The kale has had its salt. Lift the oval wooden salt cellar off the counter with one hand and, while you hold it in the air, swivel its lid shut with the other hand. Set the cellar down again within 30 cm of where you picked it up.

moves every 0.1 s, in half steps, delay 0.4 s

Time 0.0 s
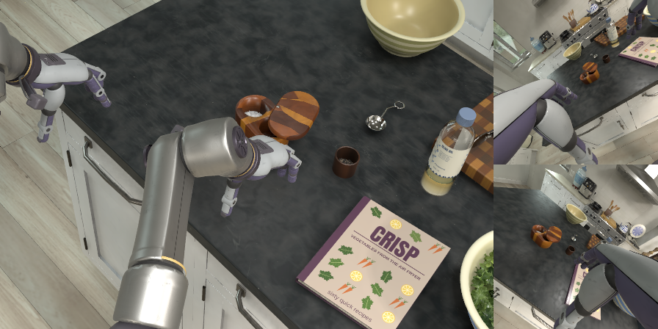C551 R522748429499600499567501574106t516488636i528615637m505616638r482616634 L445736456500600500433500426106t517512636i528385637m506384638r482384634

hold
R498504514 L500500503
R498510537500498497500 L497502510497498500500
R496516564501496494500 L497506520496498498500
R494522585500494493500 L497508525493496498500
R493526596501494492500 L494510532490496497500
R494526600501494492500 L494512538489494496500
R492526599500494490500 L493512540488492494500
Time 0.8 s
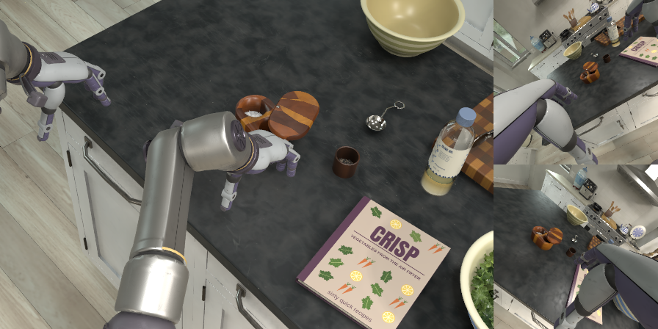C551 R522749435501600499566500575106t516488636i528615637m506616638r482616634 L445737457500600499433500425106t517512636i528385637m505384638r482384634

R494530600502494489500 L493514543486492495500
R494530598502492489500 L492514542486494495500
R494530598502492489500 L493512540488494494500
R492530599502492489500 L494510538488494494500
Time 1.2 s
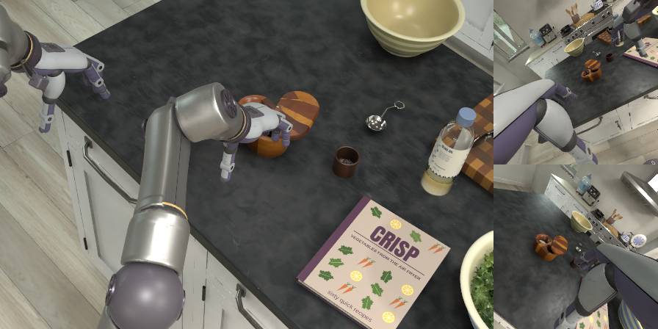C551 R521754455507600499563496578106t516488636i528615637m506616638r482616634 L444739464503600492436496423106t517512636i528385637m506384638r482384634

R494532598503494490500 L494510532490494497500
R496534596503494490500 L495508526493496498500
R494536595502492489500 L497506520496498498500
R494540595502492489500 L498504511
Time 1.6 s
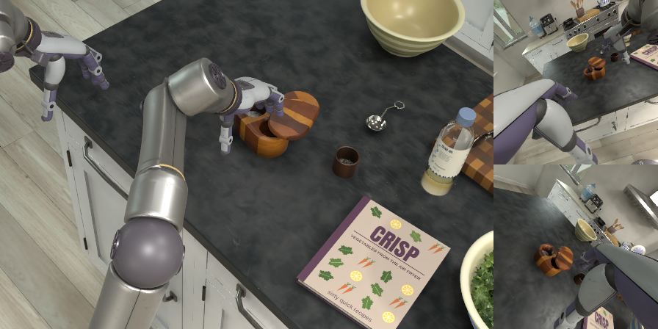C551 R520761477515599500558492581106t516488636i528615637m506616638r482616634 L442742473508598482440491421106t517512636i528385637m505384638r482384634

R496542594503494490500
R498548590503494490500 L500500500
R499554584501494492500
R501554567500496493500
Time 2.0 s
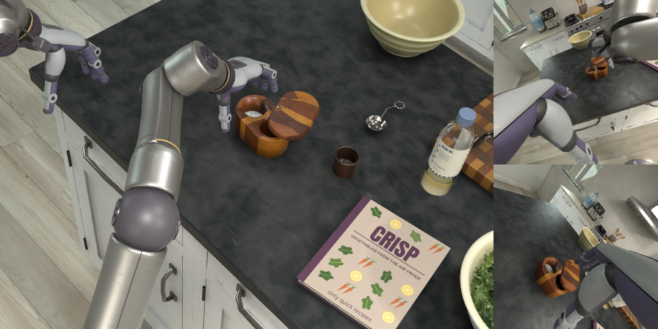C551 R519769498522597501552487584106t516488636i528615637m506616638r482616634 L441744478510597478442488420106t517512636i528385637m506384638r482384634

R502548542501498494500
R503530520
R502514509
hold
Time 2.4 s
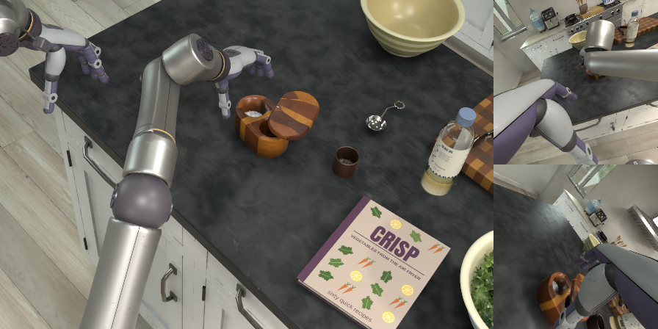C551 R519778515527596503548484586106t516488636i528615637m505616638r482616634 L441744478510597478442488420106t517512636i528385637m505384638r482384634

hold
hold
R502502499
R503514500
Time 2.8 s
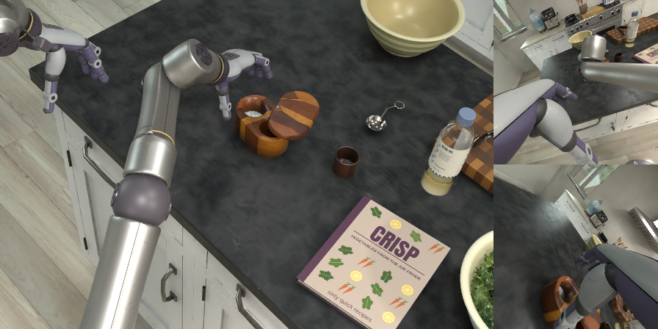C551 R519786521530595503547483587106t516488636i528615637m505616638r482616634 L441744478510597478442488420106t517512636i528385637m506384638r482384634

R507532502
R512552503500498500500
R518562504
R517558502
R512544503
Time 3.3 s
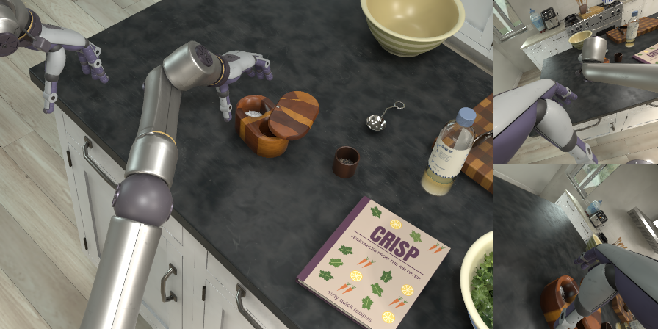C551 R520788521530595503547482587106t516488636i528615637m505616638r482616634 L441744478510597478442488420106t517512636i528385637m506384638r482384634

R510530503
R507522502t500502501i500497501m500497500r500497500
R504512499t500505501i500495501m500495500r500495500
R502506499t500504501m500495500r500495500
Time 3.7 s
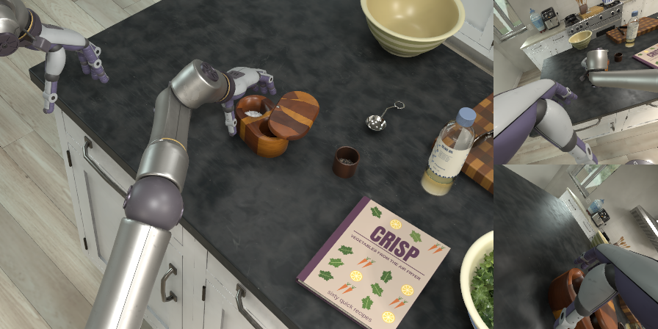C551 R523800521530595503546482587106t516488636i528615637m505616638r482616634 L441744478510597478442488420106t517512636i528385637m505384638r482384634

Rt500507500i500496500m500495500r500495500
Ri500496500m500495500r500495500
Rt500504500i500496500m500495500r500495500
Rt500505500i500496500m500499500r500495500
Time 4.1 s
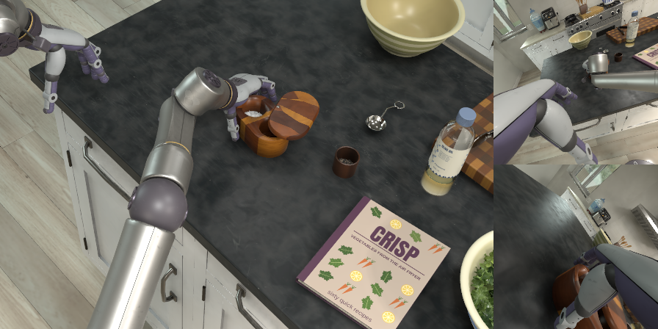C551 R524804521530595504546482587104t517491637i528611638m506612638r483612634 L441744478510597478442488420106t517512636i528385637m505384638r482384634

Rt500506500i500497500m500501500r500501500
Ri500497500
R497498492500496500500t500499500i500497500
R494498482500488500500i500497500
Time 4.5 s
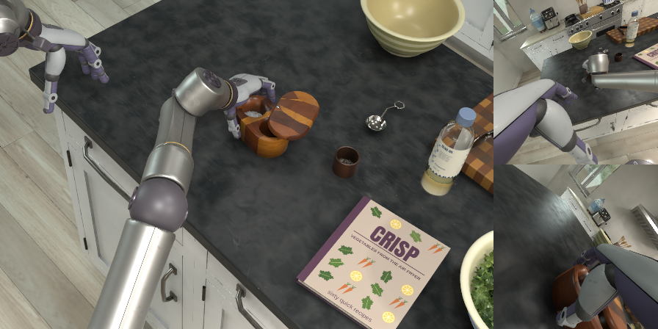C551 R524804521530595504546482587092t517498637i527606638m506607638r483606634 L441744478510597478442488420106t517512636i528385637m506384638r482384634

R490500467500480500500t499506501i500499500m500498500r500499500
R487502457500476500500t500513500i500497500m500496500
R485502451501474502500t500517500i500494500m500495500r500498500
R484502452501474502500t500513500i500494501m500494500r500497501
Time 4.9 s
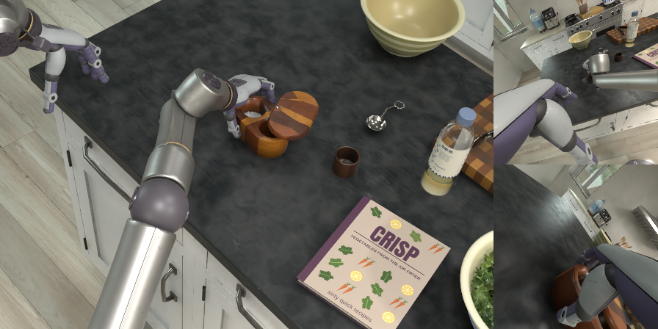C551 R524804521530595504545482588089t517500637i527603638m506609638r483608634 L441744478510597478442488420106t517512636i528385637m505384638r482384634

R487502460500480500500t500513500i500493501m500491500r500496501
R491502472498486501500t500510500i500495500m500493500
R496502485498492501500t500503500i500499500m500498500r500499500
R499500496t500499500i500502500m500501500r500501500
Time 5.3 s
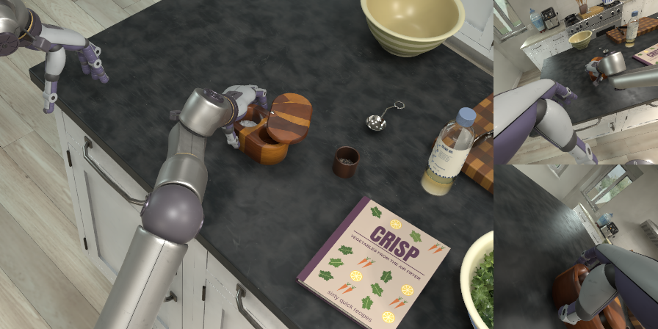C551 R521804512528595510527482595084t517505637i527601638m506610638r483609633 L441744478510597478442488420106t517512636i528385637m505384638r482384634

Rt500499500i500503500m500502500r500502500
R500498500t501498500i500503500m500503500r500502500
R500498500498502494500t501498500i500503500m500503500r500503500
R498496501494506489500t500493500i501506500m500505500r500505500
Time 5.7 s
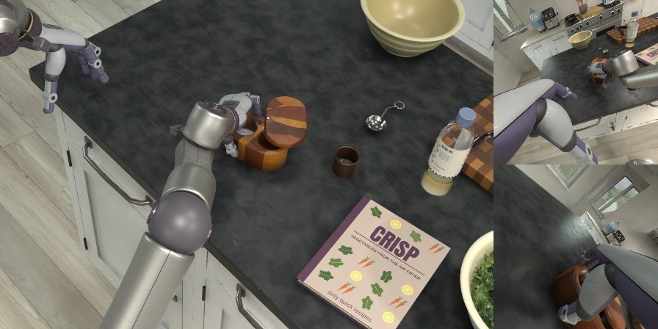C551 R519804507527595512518482597084t516504637i527600638m506609637r483609634 L441744478510597478442488420106t517512636i528385637m506384638r482384634

R495496504489510483500t500487499i501510499r500505500
R495496504486512478500t500488499i501507500
R492498503482512476500t500492499
R495498504483512475500i500503499
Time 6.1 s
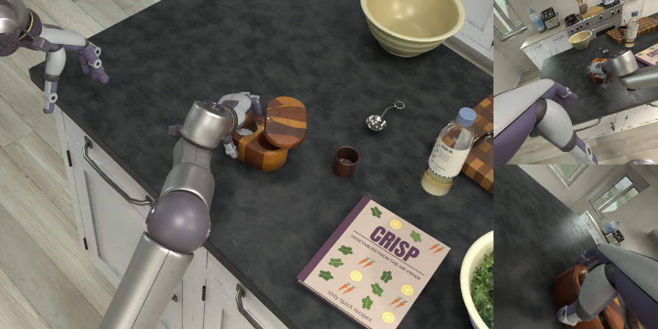C551 R519804507530595511519483597090t517502637i527604638m505613638r483612634 L441744478510597478442488420106t517512636i528385637m506384638r482384634

R496502505483512475500
R499504506483514475500r500499500
R496506505482514473500
R498506504482512473500
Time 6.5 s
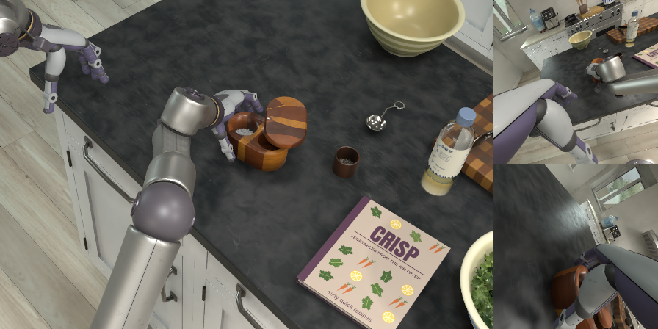C551 R519803507543590499524490596106t517488636i528612638m505616638r482617634 L441744478510597478442488420106t517512636i528385637m506384638r482384634

R499506506483512475500
R499506506485512477500
R498506504487510480500
R501504502491506484500
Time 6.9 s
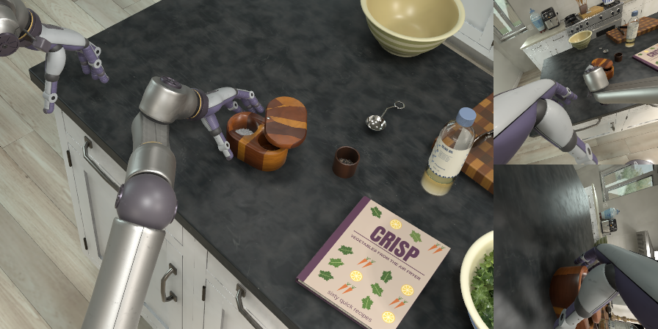C551 R519803507560578481533498594106t517487636i528615637m506616638r482616634 L441744478510597478442488420106t517512636i528385637m506384638r482384634

hold
R500502500499502498500
hold
hold
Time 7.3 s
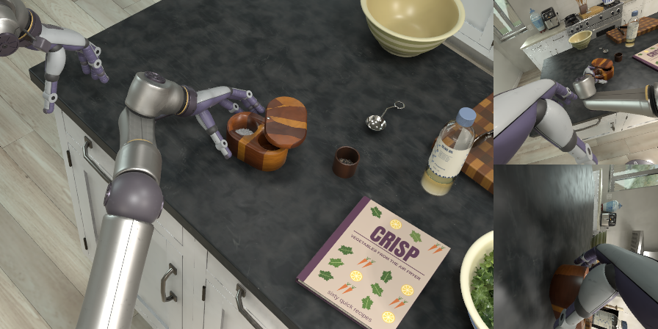C551 R519804507569565468541502591106t517487636i528615637m505616638r482616634 L441744478510597478442488420106t517512636i528385637m506384638r482384634

R508506497499492498500
R514512492499484498500t500507501i500498500m500496500r500497500
R511510492500488500500t500509501i500495501m500494500r500495500
R505504496t500508501i499493501r500495500
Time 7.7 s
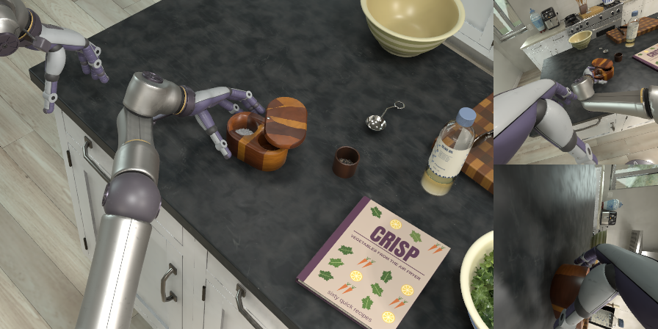C551 R519804507570563467542502591106t517487636i528615637m506616638r482616634 L441744478510597478442488420106t517512636i528385637m506384638r482384634

Rt500506500i499494500m500494500r500495500
Rt500505500i500499500m500494500r500495500
Rt500504500i500501500m500494500r500495500
Rt500506500m500499500r500495500
